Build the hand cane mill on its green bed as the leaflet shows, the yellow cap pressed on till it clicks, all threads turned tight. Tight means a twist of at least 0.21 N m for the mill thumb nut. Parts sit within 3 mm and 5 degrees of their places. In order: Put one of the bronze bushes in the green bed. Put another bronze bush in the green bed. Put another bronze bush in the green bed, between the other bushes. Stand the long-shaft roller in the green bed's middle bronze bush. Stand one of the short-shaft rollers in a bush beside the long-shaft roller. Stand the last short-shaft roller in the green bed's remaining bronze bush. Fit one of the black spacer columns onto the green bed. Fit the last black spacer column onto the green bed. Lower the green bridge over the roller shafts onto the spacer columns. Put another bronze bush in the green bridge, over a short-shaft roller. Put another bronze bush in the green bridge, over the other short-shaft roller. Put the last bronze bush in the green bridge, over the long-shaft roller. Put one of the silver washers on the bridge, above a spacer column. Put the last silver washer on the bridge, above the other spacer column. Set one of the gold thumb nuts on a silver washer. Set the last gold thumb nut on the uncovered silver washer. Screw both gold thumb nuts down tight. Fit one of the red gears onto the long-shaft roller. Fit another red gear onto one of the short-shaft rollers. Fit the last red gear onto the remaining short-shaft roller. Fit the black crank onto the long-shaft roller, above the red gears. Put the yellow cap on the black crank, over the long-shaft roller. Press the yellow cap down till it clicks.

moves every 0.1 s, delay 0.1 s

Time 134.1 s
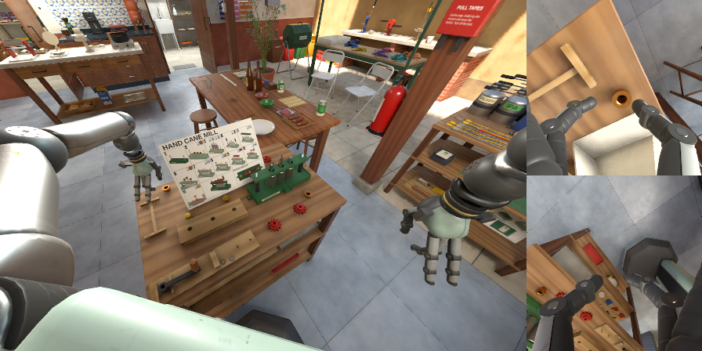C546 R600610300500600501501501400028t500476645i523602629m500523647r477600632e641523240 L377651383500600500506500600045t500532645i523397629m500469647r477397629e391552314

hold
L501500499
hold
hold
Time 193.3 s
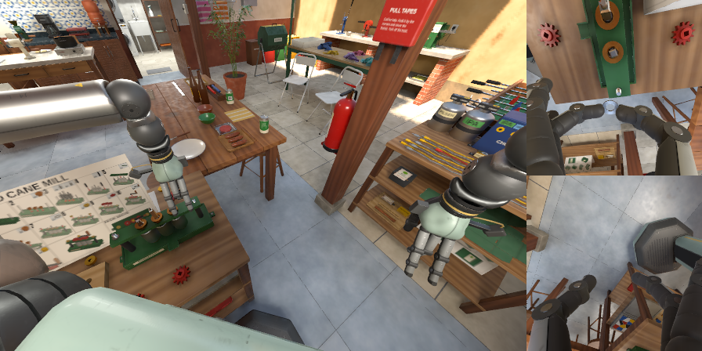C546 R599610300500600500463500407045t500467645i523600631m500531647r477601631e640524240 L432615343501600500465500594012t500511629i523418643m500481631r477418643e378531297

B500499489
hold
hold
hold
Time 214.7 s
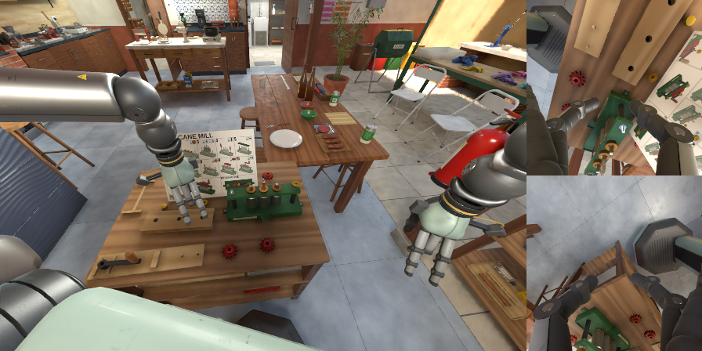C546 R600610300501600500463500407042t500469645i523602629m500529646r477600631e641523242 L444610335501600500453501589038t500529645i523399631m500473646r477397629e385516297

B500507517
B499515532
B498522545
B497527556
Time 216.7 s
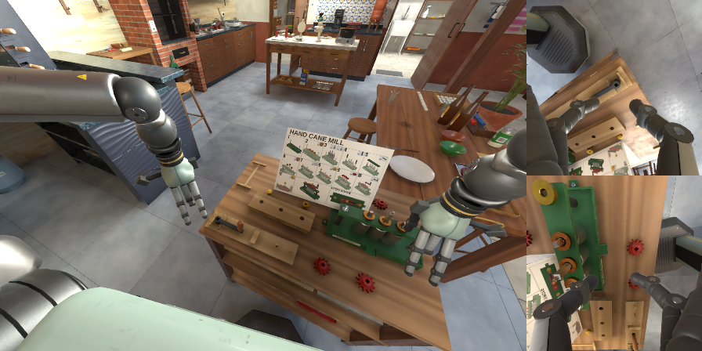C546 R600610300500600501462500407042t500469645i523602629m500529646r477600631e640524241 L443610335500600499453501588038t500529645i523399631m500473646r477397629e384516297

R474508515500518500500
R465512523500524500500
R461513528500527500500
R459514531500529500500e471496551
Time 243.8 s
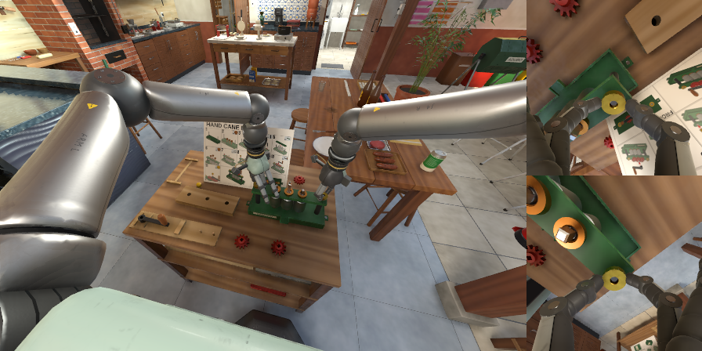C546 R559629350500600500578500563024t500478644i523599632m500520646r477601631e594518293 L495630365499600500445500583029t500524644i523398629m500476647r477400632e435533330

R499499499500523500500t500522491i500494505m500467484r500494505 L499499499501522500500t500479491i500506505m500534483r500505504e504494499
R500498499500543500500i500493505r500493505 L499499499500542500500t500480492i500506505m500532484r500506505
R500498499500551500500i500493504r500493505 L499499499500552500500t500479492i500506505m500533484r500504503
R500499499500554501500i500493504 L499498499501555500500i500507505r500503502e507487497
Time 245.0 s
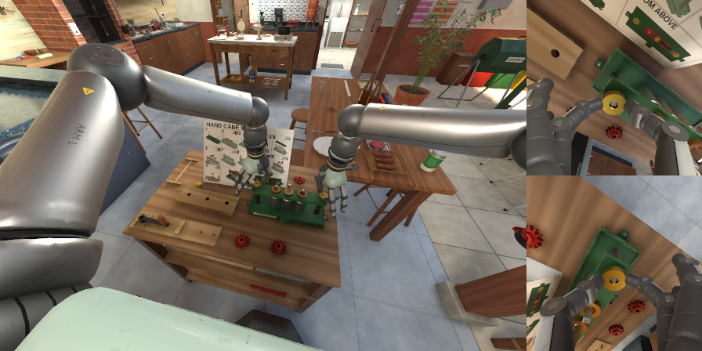C546 R559629350500600500521500402023t500479644i523578645m500520646r477586642e602532294 L495630365499600500599500512024t500521644i523421644m500480646r477413641e439524328

R500499499500554500500e499502501 L499499500501554500500e501503501
R501499499500553501500e499501501 L499499500500553500500
R501498499500553501500e499501501 L499499500500553500500
R500499499500550500500t500516494m500476490r500501499e496499502 L500499500501550500500t500484494m500525490
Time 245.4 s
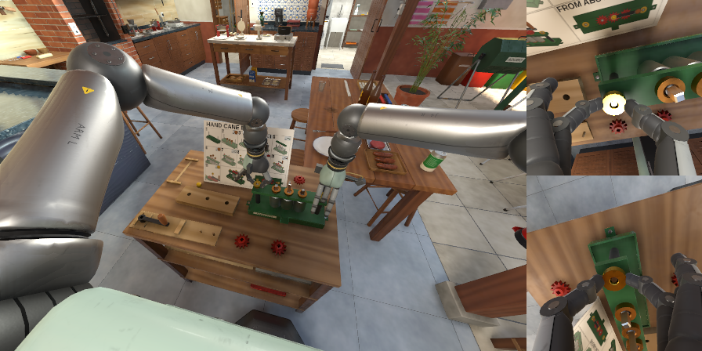C546 R559629350500600500444500417023t500479644i523578645m500520646r477588641e602532294 L495630365500600500577500436024t500522644i523423645m500481646r477413641e440522327

R500499499500531500500t500505498m500491497r500501500 L500499500501531500500t500494498m500509497
R500498499500508500500t500499500m500499500 L500499500500508500500t500500499m500499500
R500499499500480500500m500501500r500501499 L500499499500480500500t500500499
R500499499500457500500t500499500 L500499499500457499500t500500499m500499500
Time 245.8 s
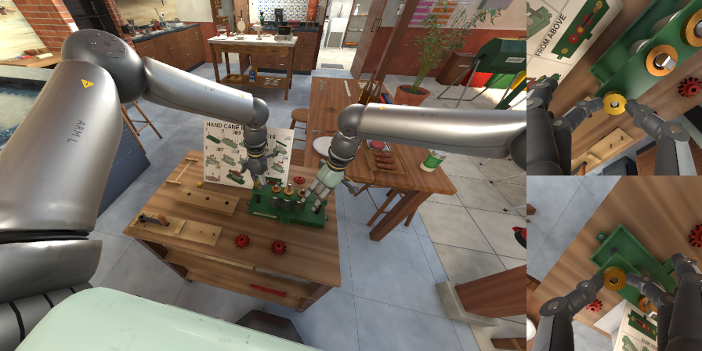C546 R559629350500600500421500439026t500477644i523578645m500522647r477587641e601531294 L495630366499600501553501415027t500524644i523423645m500479646r477413641e440521327

R500499498500447500500t500499500e493487500 L499499499500447499500t500501500m500499500
R499499498501446499500t500497500m500501499 L499499499499446500500t500503501i500498499m500497500r500499499
R499499498501447499500t500494500i500508496m500504499r500504498 L500499499499447500500t500503501m500496500
R499499499500447500500t500494500i500514492m500505500r500510493 L500500499500447500500t500503500
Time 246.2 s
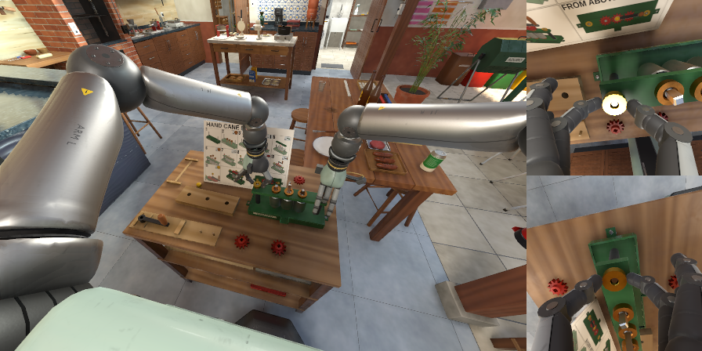C546 R559629350500600500486501401030t500475644i523578645m500523646r477588641e599526294 L495630366500600500597500477032t500526644i523422644m500476646r477413641e437527329

R500499499500446500500t500496500i500519488r500511492 L500499499500446500500t500502500i500490495r500493496
R500499499501448500500t500499501i500515490e494494501 L500499499500448500500i500484491m500498500r500490493
R499499498501448500500i500511492r500506494e496498501 L500499499500448500500t500501500r500489492
R500499498501447500500i500507495r500504496e498502501 L500499498499447500500i500486491r500492493e501507502
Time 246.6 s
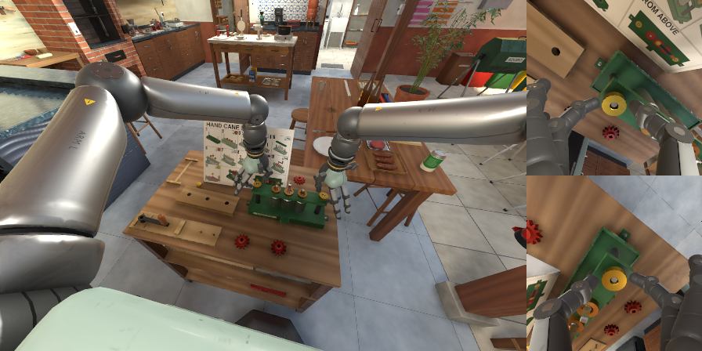C546 R559629350500600500562500421039t500471645i523597634m500527646r477599633e597522293 L495630365500600501584500554037t500528644i523410638m500473646r477405636e435532330

R500499499501447499500r500504496e499504502 L500500498499447500500i500490493r500495495e503502501
R500499499501447499500i500502498r500504496 L501499499500447500500r500497497e503498500
R500500499500447500500r500504496e497501502 L500499499500447500500i500498498r500498498e503501501
R500499499500447500500t500502499m500499500e498502502 L500499499500447500500t500500501i500498498m500501500r500495496e502504501
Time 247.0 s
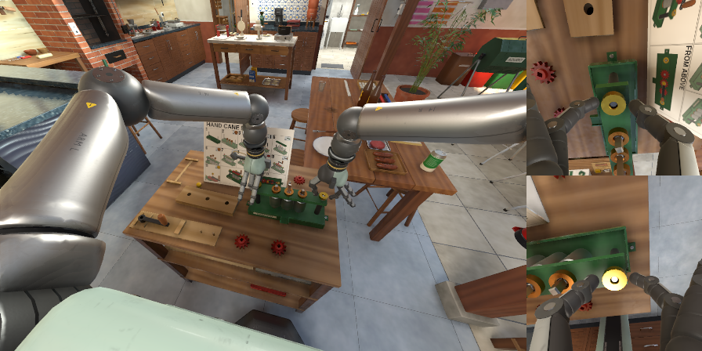C546 R559629350500600501599500490039t500471645i523601631m500528646r477598633e597522293 L495630365500600501519499598038t500528644i523399630m500473646r477402633e435532330

R500499499500447499500t500506499m500495500 L500500499499446500500t500496500m500504500e504502501
R500499498501450499500t500506500 L500499499499450500500i500498498
R500499498501468500500m500496500r500505496 L500498499500469500500t500495500m500504500
Rt500504500m500496500 L499499498t500496500m500504500
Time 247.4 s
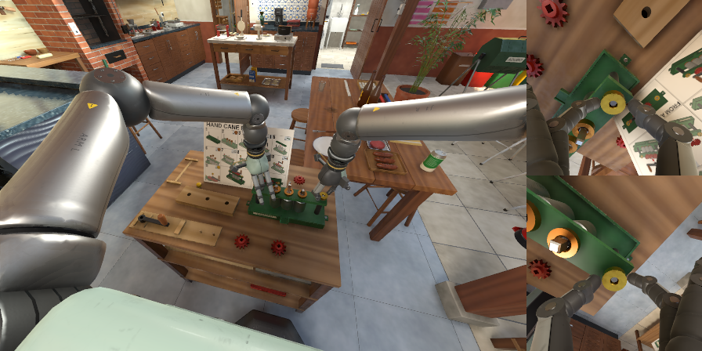C546 R559629350500600501580499560030t500475645i523600632m500524646r477598633e595519293 L495630365500600500448500585032t500526645i523400631m500476646r477399631e435534330

R500499499t500502500 Lt500496500m500504500
Rt500509497i500501499m500486496r500501499 L500499499500500500500t500499500r500499499
Rt500517493i500498502m500474489r500497503 Lt500492497i500499499m500514495r500501501
R500499499500504500500t500522490i500495504m500467484r500494505 L500500499500504500500t500484494i500502502m500526489r500504503
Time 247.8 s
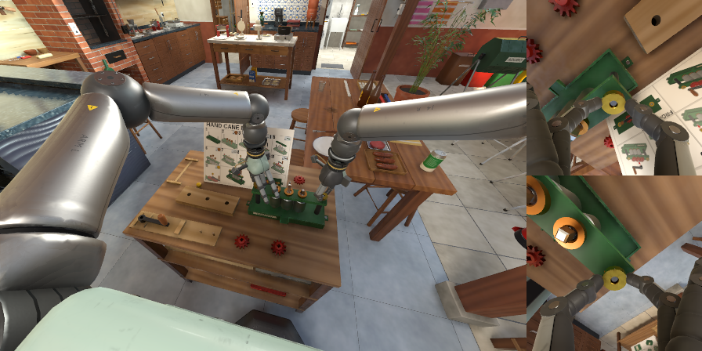C546 R559629350500600501578499563024t500478644i523599633m500521646r477600632e595519293 L495630365500600500445500583027t500522644i523400632m500478646r477399631e434534330

R500499499500522500500t500521491i500494505m500469485r500492506 L500500499500522500500t500479491i500505504m500533484r500507505
R500499499500542500500t500522491i500494505m500468484r500493505 L499499499501542500500i500507505r500507505e506489498
R500498499499552501500i500494504r500493505 L499499499501552500500t500479491i500507505m500533484r500506505
R500498499500553501500r500493504 L499499499501554500500i500507505r500507504
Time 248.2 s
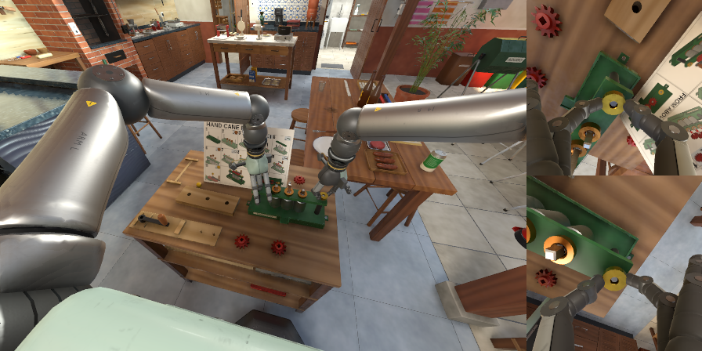C546 R559629350500600500597499526023t500479644i523593637m500520646r477592638e596521293 L495630365500600501484499599024t500521644i523407637m500479646r477406636e435531330

R500499499500554500500r500494504 L499499499500554500500i500507504r500507504
R500499499500553500500 L499499499501552500500r500506504
R500498499500554501500i500503498m500468485r500495503 L499499499501553500500i500504502r500507504e509487497
R501498499500553501500r500497501 L499499499501553500500i500505503r500507504e508491498
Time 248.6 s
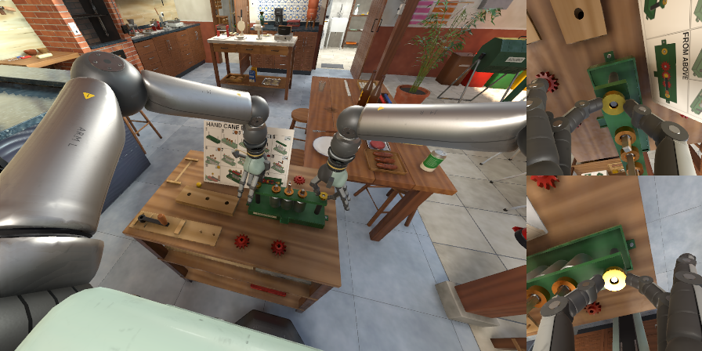C546 R559629350500600501579500439023t500479644i523585643m500520646r477585642e601529294 L495630365500600500568500574023t500521644i523415642m500480646r477414641e438525328

R501499499499553501500 L499499499501554500500e504496499
R500499499499553500500t500521491m500469485r500498501e500509502 L499499499501553500500e504501501
R500499499500553500500m500470486r500496502e498501502 L499499499501553500500r500503501e502501500
R501498499500553500500 L499499500501553500500e501503501
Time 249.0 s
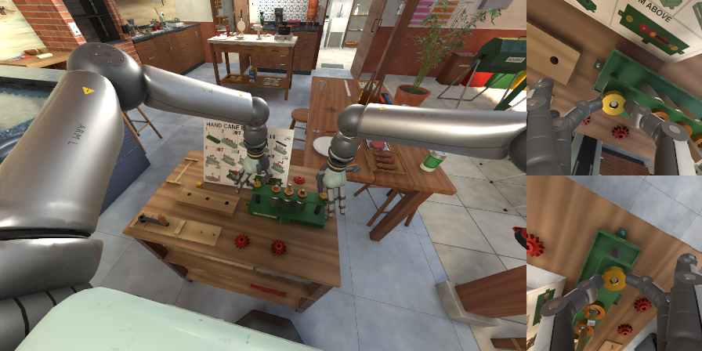C546 R559629350500600500511500401023t500479644i523585642m500520646r477582644e602532294 L495630365500600500600500502023t500521644i523419644m500480646r477420644e438524328

R501498499500553500500e497501502 L499499500500553500500
R501499499500554500500e497501502 L499499500500553500500
R501499498500554501500e498499501 L499499500501554500500
R501499498500550501500t500516494i500503498m500477490r500499500 L499500500501550500500t500484494m500525490r500501500
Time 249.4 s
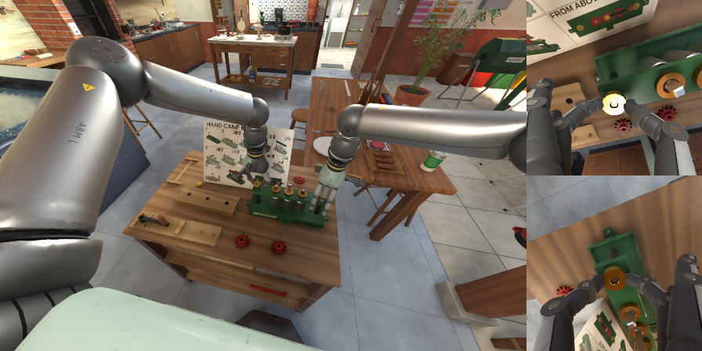C546 R559629350500600501436500423023t500479644i523585642m500520646r477579645e602532294 L495630365500600500570501429023t500521644i523419644m500480646r477422645e441520327

R501498498500531500500t500505499i500501499m500492498 L499499500500531500500t500494498m500509497r500501500
R500499499500509500500t500499500i500501500m500500501r500501500 L500499500500509500500t500500499m500499500r500499500
R500499498500480500500m500500499r500501500e495493501 L500500499500480500500t500500499r500499500
R500499498500456499500i500502499m500500499 L500499499500456500500t500499500m500499500
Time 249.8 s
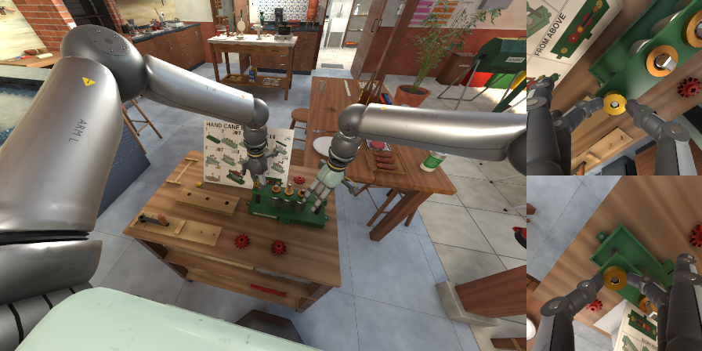C546 R559629350500600500425500434027t500477645i523585643m500522647r477580645e602532294 L495630365499600500559501419027t500523644i523419644m500479646r477421645e441519326

R499499499500446499500t500499500m500500499 L499499499500446500500t500501500m500499500
R499499499500446500500t500497500i500502499m500502500r500503498 L499499499500446500500t500502500m500498500
R499499499501447500500t500494500i500506496m500504500r500509495 L500499500500448500500t500503500m500496500
R499499498501446500500t500494500i500510492m500504500r500514492e491487500 L500499499500447500500t500503500
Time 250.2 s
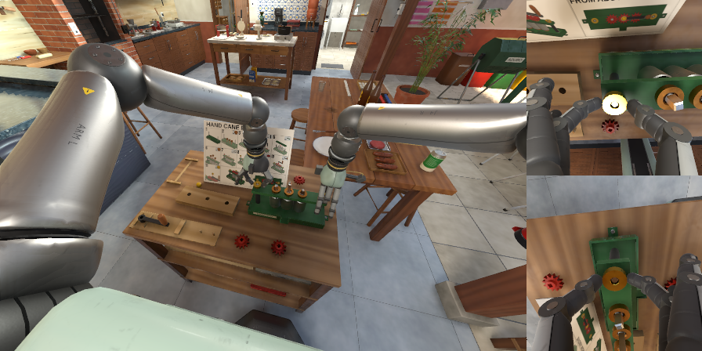C546 R559629350500600500496500400032t500474645i523588641m500525646r477582643e600527294 L495630366499600500599501487032t500526644i523419644m500476646r477421645e438525328

R499499499500447499500t500496500i500508494r500513492 L500499498500446500500t500502500i500496498m500498500r500496498
R500499499500447499500i500511492r500512491 L500499499500446500500i500488493m500499500r500487492
R500499498501447500500i500510492r500509493e496497501 L499500499500447500500t500501500i500488492m500499500r500486492
R500499498501446500500r500507494e501502501 L500500499500447500500t500501501i500491494r500487492
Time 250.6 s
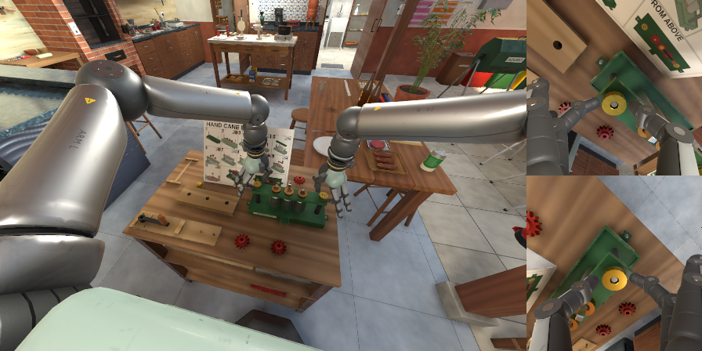C546 R560629350500600500569500428039t500471645i523597634m500528646r477598633e597522293 L494630365499600501578500562036t500528644i523409638m500474646r477411639e435531330

R500500499500446500500r500504496e499503502 L501499498500447500500i500496496r500490493e501506502
R500499499500447500500i500503497e499504502 L501499499500447500500i500489491r500491493e502502501
R500499498501447500500r500502499 L500499499500446499500t500501500i500489491r500493494e503499500
R500499498501447500500t500501500m500499500e498501501 L500499498499447499500t500498500m500501500r500495496e503500500
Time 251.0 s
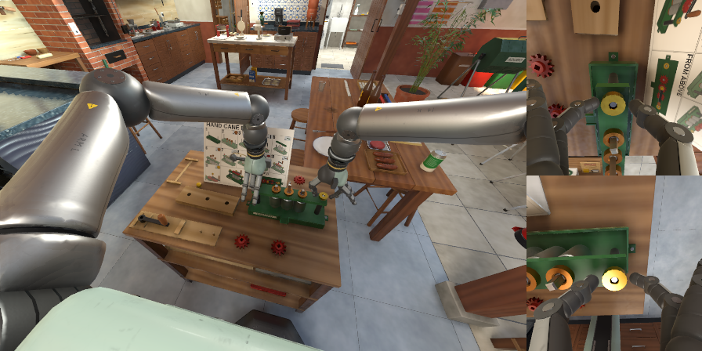C546 R559629350500600500600500500039t500471645i523600631m500528646r477602629e597522293 L495630365500600501509499600038t500529645i523402634m500473646r477400631e435532330

R500499499501447499500t500505500m500496500 L500498498499447500500t500495500m500504500
R500499499500451499500 L499499499499451500500i500498498e504501501
R500499499500470500500t500505500m500496500 L500500499500470500500t500495500m500504500
R500499499500489500500t500505500m500496500 L500499499500489500500t500495500m500501500
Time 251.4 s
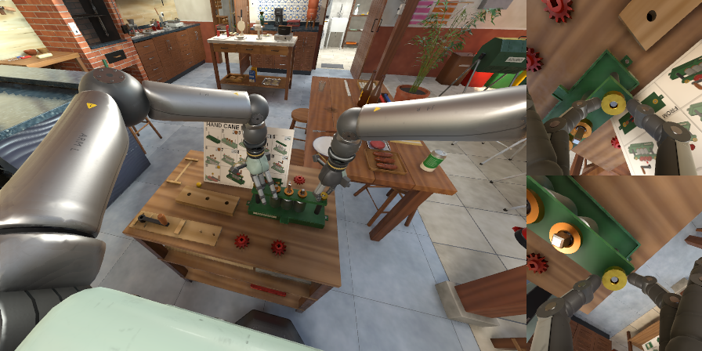C546 R559629350500600500580500560032t500474645i523600632m500524646r477603629e595520293 L495630365500600500448500585031t500525645i523398629m500476646r477397629e435533330

Rt500504500m500496500 Lt500495498i500501501m500508498r500502501
Rt500501500m500499500 Lt500488495i500505504m500520493r500506505
Rt500508498i500501499m500487496r500497502 Lt500480491i500506505m500531486r500506505
Rt500516494i500498501m500475490r500495505 Lt500479491i500506505m500532485r500506505
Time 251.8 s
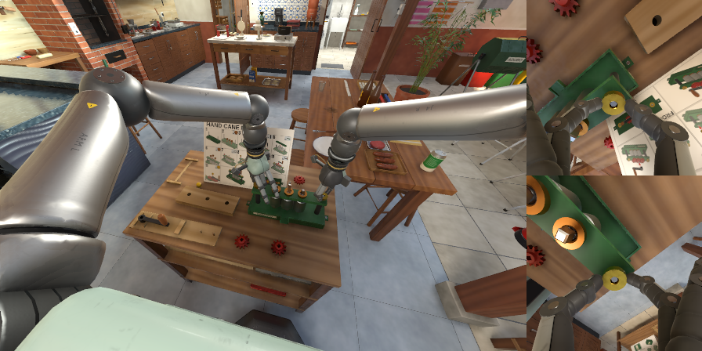C546 R559629350500600500578500563026t500477645i523599632m500522646r477602630e595520293 L495630365500600500445500583025t500521644i523401632m500479646r477402633e435533330

R500499499500512500500t500522490i500495504m500468484r500494505 L500498499501512500500t500478491i500506505m500532485r500506505
R499499498500534500500i500495504r500494505 L500498499501533500500i500506505r500507505
R499499498500548500500t500522491i500496503m500468485r500494505 L500499499501548500500i500507505m500532485r500507504e508489498
R499499499500552501500i500497502m500467484r500493505 L500499498501553500500r500507504
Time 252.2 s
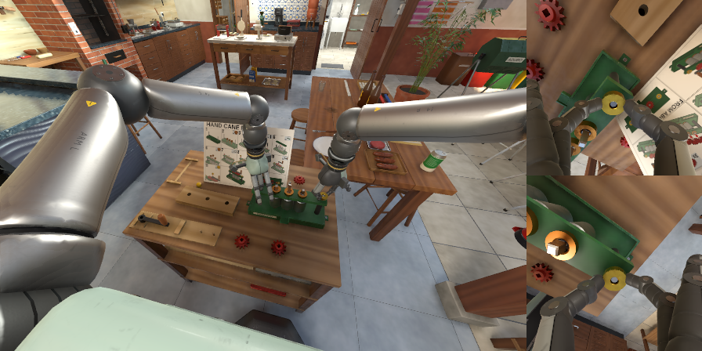C546 R559629350501600500597499525023t500479644i523592638m500520646r477595636e597523293 L495630365500600500484500599024t500521644i523408638m500479646r477410639e436530329

R499499499500554501500t500522491r500493505 L500498498501554500500r500507504
R499499499500553500500i500498501 L500499498500553500500t500479491i500503502r500507504
R499498499500554500500i500497502r500495503 L500499498501554500500i500503502r500507504e510488497
R499499499500554501500 L499499498501554500500r500506503e506492498
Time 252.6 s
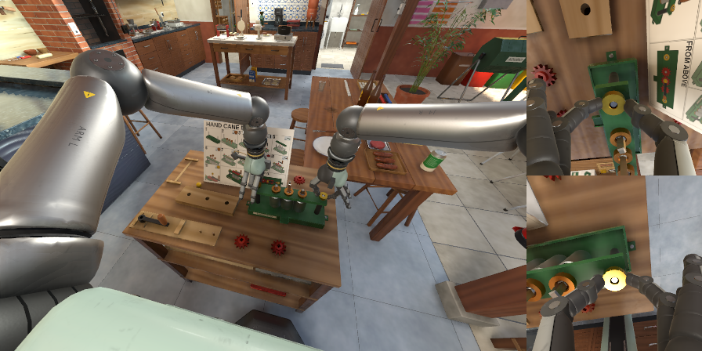C546 R559629350501600500590500457023t500479644i523589640m500520646r477589640e599527294 L495630365500600500551500586024t500521644i523412641m500479646r477417643e437526328

R499499500500553501500i500496502 L499499498501553500500e504499500
R499499500500553501500i500499501r500497501e500509503 L499499498501552500500e502503501
R499499500500553500500i500499501r500497501e498503502 L499499498500553500500
R499498500500552500500i500499501r500497502e497501502 L499499499500553500500e502502501
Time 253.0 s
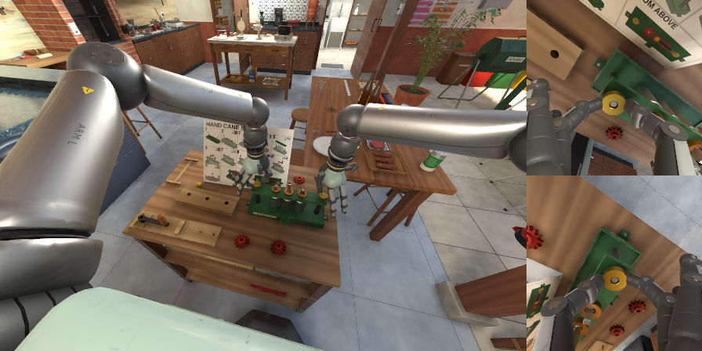C546 R559629350500600500521500402023t500479644i523587641m500520646r477583643e601532294 L495630365499600500599501512024t500521644i523414642m500479645r477421645e439523327

R499498500500553501500i500502499r500496502e497501502 L499499499501553500500e499505502
R499499500500554501500 L499499499501554499500e500503501
R499499500500554500500t500521491r500499500e497501502 L499499499500554500500
R500499500500553500500r500499500e497498501 L499499499500553500500
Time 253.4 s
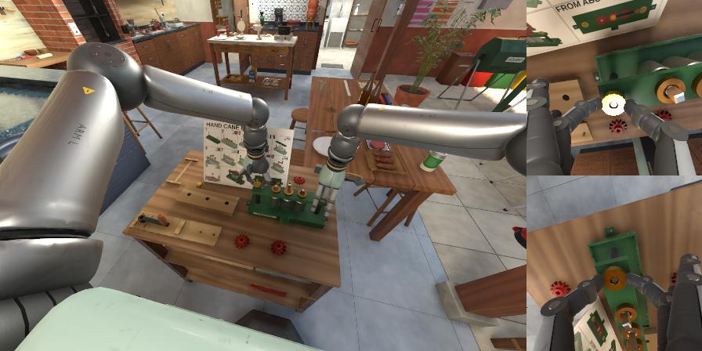C546 R559629350500600500444500417023t500479644i523587641m500520646r477580645e601533295 L495630365499600500577501437024t500521644i523414642m500479646r477421645e439523328

R499499500500541500500t500511496i500501500m500483494 L499499499500542500500t500489496m500517494
R499498500500521500500t500501500i500499500m500499500r500500501 L499499499500521499500t500501500m500501500
R499499500501494500500t500499500i500499500m500501500r500501500e498496500 L499499499500493499500m500499500
R499499499501467500500i500500501 L499499499500467500500
